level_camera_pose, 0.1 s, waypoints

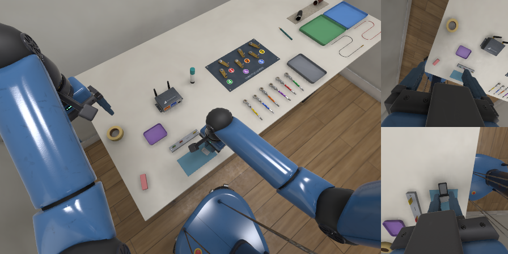R 73 652 211, -1 100 0, 70 0 -71, 23. L -260 391 189, 0 100 0, 64 0 77, 94. Base. Camera 1491, -1 91 41, 100 1 0
R518663303499600500570500429023 L435598297500600500564500577094 B500500500

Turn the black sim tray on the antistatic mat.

R519667304499600501564501423021
